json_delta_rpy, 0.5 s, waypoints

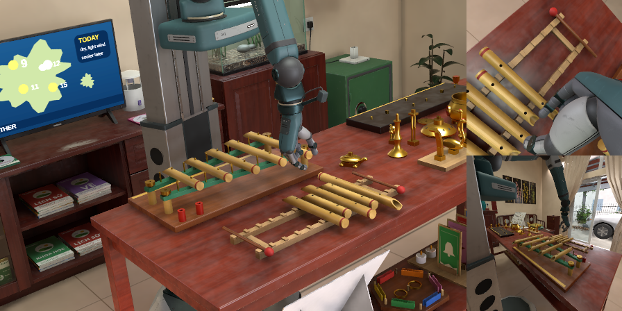R 544 -197 925, 15 58 -80, -19 -78 -60, 19, tips 16 23 125, 15 71 126, 6 43 74. Base. Camera 1426 -1499 1551, -61 70 -36, 77 63 -10

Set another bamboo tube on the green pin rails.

{"arm": {"position": {"x": 36.0, "y": -51.0, "z": -58.0}, "rotation": {"roll": 0.3, "pitch": 0.2, "yaw": -0.6}, "grip": 0.19, "thumb": {"thumb_x": -0.1, "thumb_y": 0.5, "thumb_z": 0.0}, "index": {"index_x": -0.1, "index_y": -0.1, "index_z": 0.0}, "middle": {"middle_x": -0.2, "middle_y": 0.2, "middle_z": 0.1}}}
